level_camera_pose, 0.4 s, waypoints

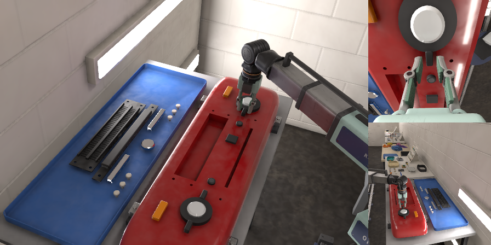R 273 907 1193, 0 100 0, 93 0 -38, 27. Base. Camera 1006, 4 64 77, 100 -6 0
R568727548500600500593500462027 B500500500

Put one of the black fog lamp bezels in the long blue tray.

R568731548500600500593500462027
